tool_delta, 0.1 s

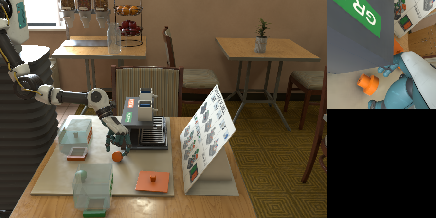R -171 697 1105, -12 94 -32, 93 0 -36, 57, tips 15 11 124, 24 83 126, 7 82 125, -9 40 66, -21 39 59. Base. Camera 1516, 1 42 91, 100 -2 0

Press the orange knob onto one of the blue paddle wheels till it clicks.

R502501506499500497500t500499500i500500500r500500500l500500500 B500500500
